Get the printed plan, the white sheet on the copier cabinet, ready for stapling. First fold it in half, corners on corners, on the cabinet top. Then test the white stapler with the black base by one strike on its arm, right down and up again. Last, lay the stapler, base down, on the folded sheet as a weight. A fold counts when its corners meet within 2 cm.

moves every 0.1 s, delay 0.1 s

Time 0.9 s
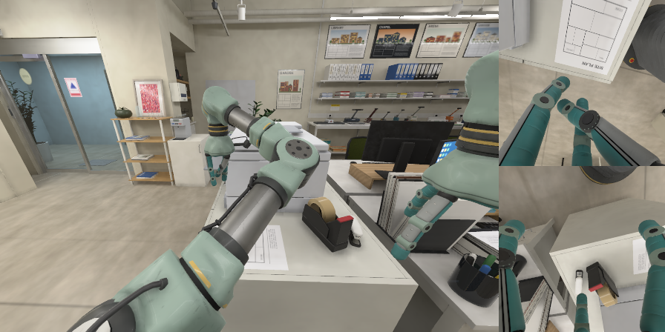C522 R577558302500600500432500573142t500418647i571541647m429541647e601518238 L477567379500600500568500427036t500472634i519484656m478488657e523537334

R497506500503500502500t500509500i492496500m508496500 L500507497500496500500m505503499
R492517502507500506500t500512500i490494500m510494500 L501520495501490500500t500496497e509518500
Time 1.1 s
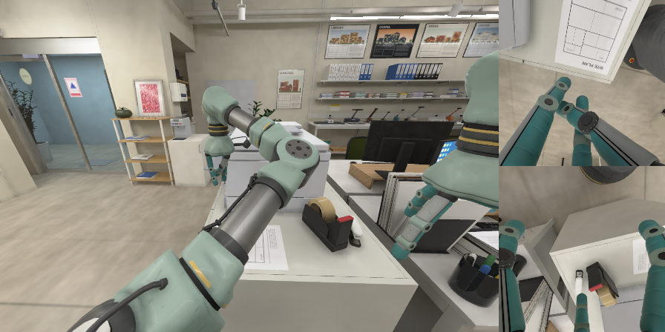C522 R577558302500600500432500573142t500418647i571541647m429541647e601518238 L477567379500600500568500427032t500470633i517485656m483491656e523537335

R487531504512500511500t500511500i491494500m509494500 L503534492501484500500m501500500e514528499
R485539505515500514500t500508499i491495499m509495499 L504543490501480500500e516537499
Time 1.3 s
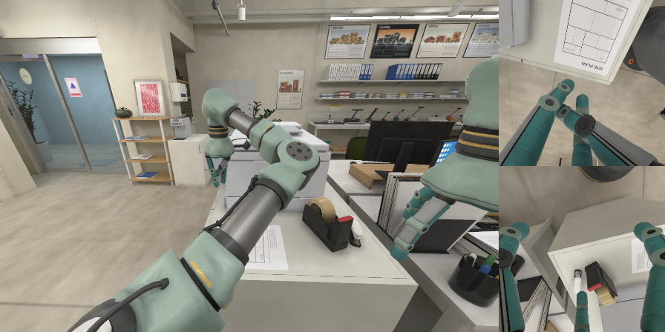C522 R576560303498600503432497573132t500426647i564537647m436537647e603521238 L478570378500600500571500430030t500467631i513487655m484492656e524539335

R483543506516500515500t500506500i491495500m509495500 L505547489500478500500e516543499
R482543506516500515500t500505500i491495500m509495500 L503549489500477500500m501501499e513546500
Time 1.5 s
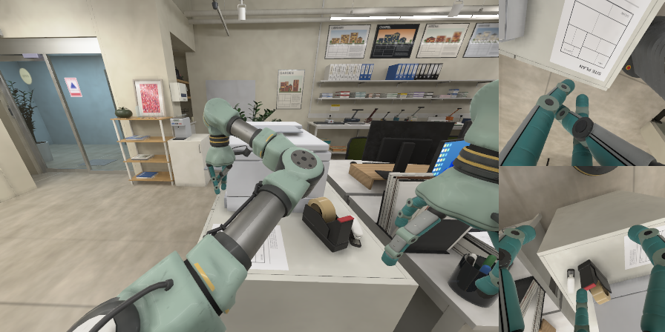C522 R573567304490599511432485572121t500432647i559534647m441534647e609530237 L478577377500600501578500438030t500466630i513487655m484491656e527544334

R480544507516499516500t500506500i490494500m510494500 L503549489500477500500e511546499
R480544507517499516500t500507500i490494500m510494500 L502549489500477500500e510547497
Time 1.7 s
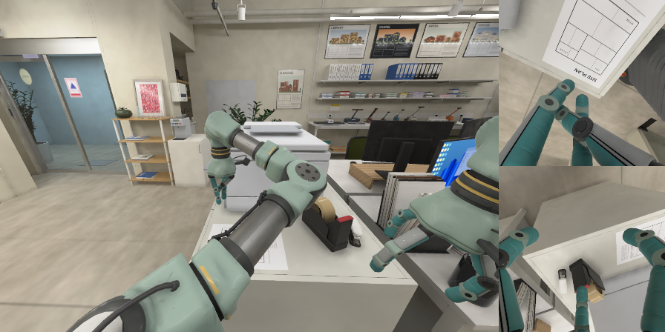C522 R570575306482596520434473570110t500435647i553531647m447531647e614541237 L479585375500600500586500449030t500466630i513487655m485492656e529552334

R481544507517499516500t500508500i490494500m510494500 L503548489500477500500
R482545506517500516500t500508500i490494500m510494500 L503548490500477500500
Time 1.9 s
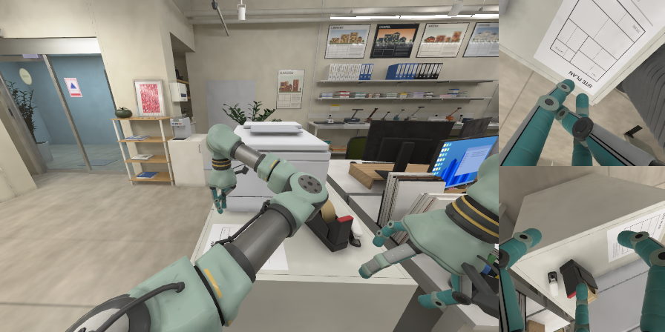C522 R566582307472592529437460566098t500439647i548528647m452528647e618553236 L479594374500600500592500462029t500466630i513487655m486492655e531559334

R482544507516500516500t500508500i490494500m510494500 L503547492500482500500
R481544507516500516500t500508500i490494500m510494500 L502547495
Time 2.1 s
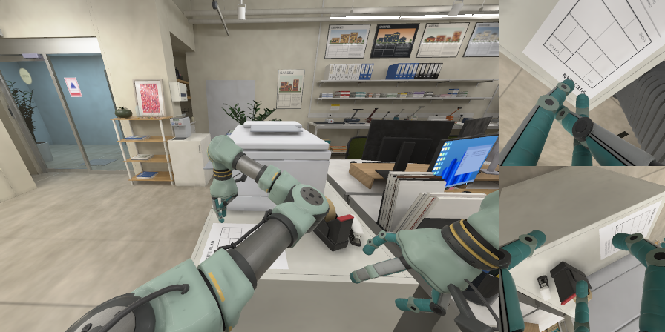C522 R563589309464585538441448562086t500444647i542524647m458524647e621565234 L480602372500600500597500475030t500466630i513487655m485492655e532567333

R481542507515500514500t500508500i489494500m511494500 L500544497
R483538506514500513500t500511500i489494500m511494500 L499540498
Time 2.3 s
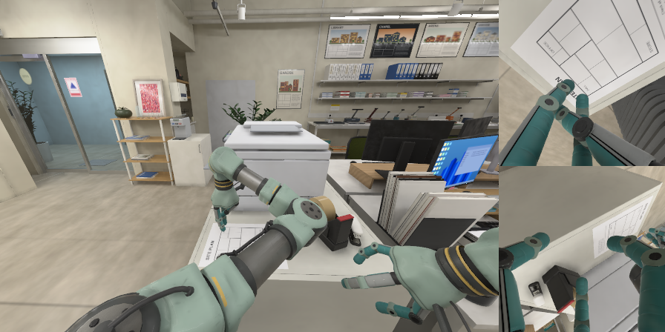C522 R559596311456578546447437556074t500449647i536521647m464521647e621579231 L480610371500600500599500483030t500466630i513487655m485492655e532577333

R488527503511500509500t500512500i489494500m511494500 L499529498
R493514501t500512500i489494500m511494500 L500516498
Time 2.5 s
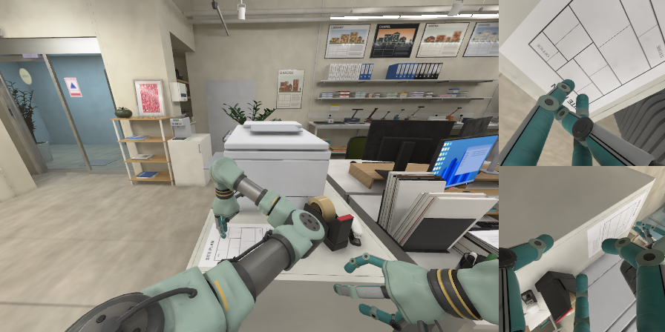C522 R556603312451570552452428551061t500454647i530517647m470517647e620590228 L480618371500600500599500483030t500466630i513487655m485492655e531584332

R498503499503500502500t500512500i489493500m511493500
Rt500512500i495497500m505497500 L500499499
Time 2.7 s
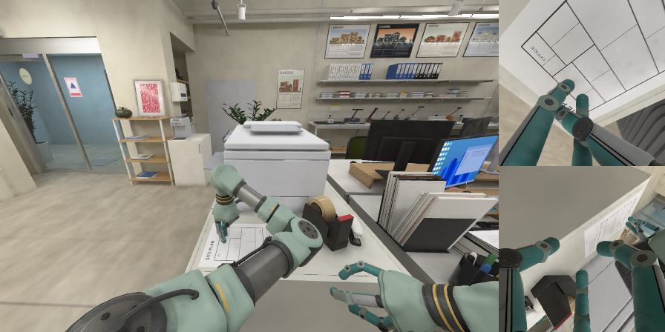C522 R555607313448565556455424547046t500462647i524514647m476514647e619597226 L480622371500600500599500483030t500466630i513487655m485492655e531589331

R500499499t500512500i495497500m505497500
Rt500513500
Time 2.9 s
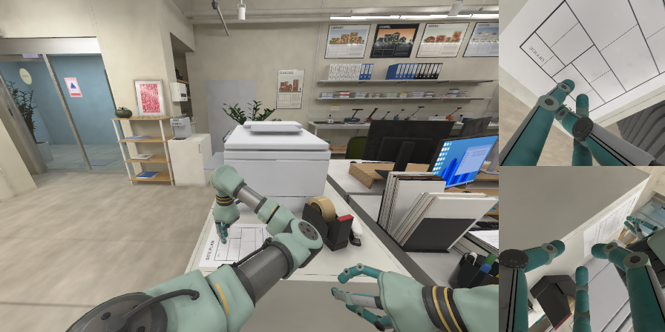C522 R555607313447564556456423546033t500469647i518511647m482511647e619598226 L480622371500600500599500483030t500466630i513487655m485492655e531589331

Rt500503498i492496497m507496497
Rt500511494i482490490m518490490
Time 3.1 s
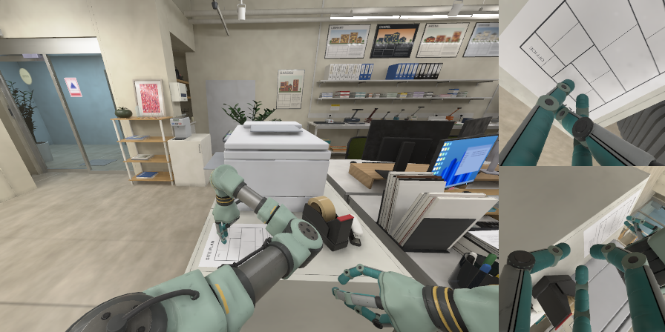C522 R555607313447564556456423546026t500477647i517510647m483510647e619598226 L480622371500600500599500483030t500466630i513487655m485492655e531589331

R499498498t500504499i495497498m505497498 L499497499
Rt500512497i490494495m510494495
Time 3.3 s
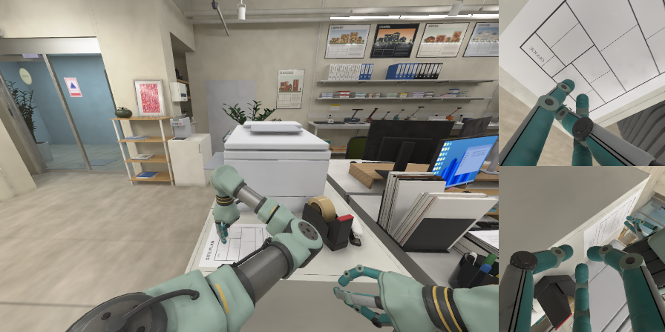C522 R555607313447564556456423546015t500480645i511507644m489507644e619598226 L480622371500600500599500483030t500466630i513487655m485492655e531589331

Rt500515494i486492490m514492490
Rt500497503i508505504m492505504
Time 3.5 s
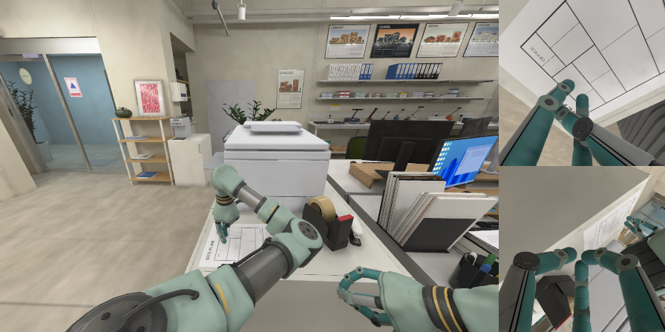C522 R555607313447564556456423546005t500485644i507504643m492504643e619598226 L480622371500600500599500483030t500466630i513487655m485492655e531589331

Rt500492504
hold
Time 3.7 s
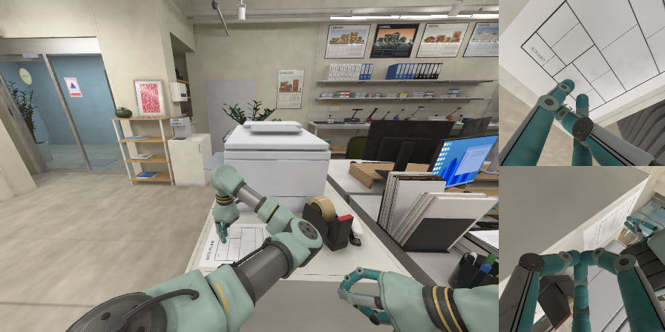C522 R555607313447564556456423546000t500490643i506502642m494502642e619598226 L480622371500600500599500483030t500466630i513487655m485492655e531589331

R499499499
L500501498
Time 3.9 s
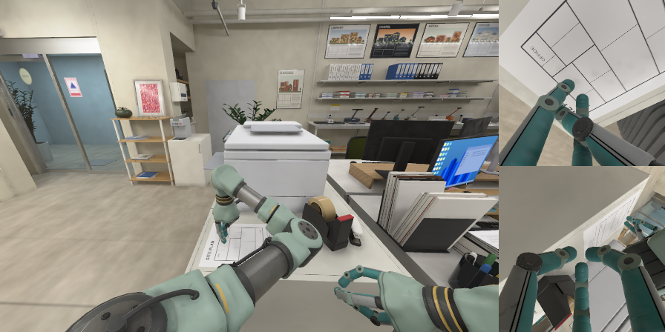C522 R555607313447564556456423546016t500483646i513508646m486508646e619598226 L480622371500600500599500483030t500466630i513487655m485492655e531589331

L500503498e501503498
L500506498e502502497
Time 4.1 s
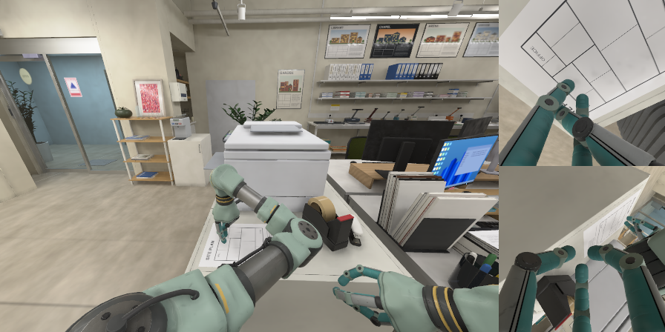C522 R555607313447564556456423546019t500482646i515509647m485509647e619598226 L480622371500600500599500483030t500466630i513487655m485492655e531589331

L499506499
L499506499
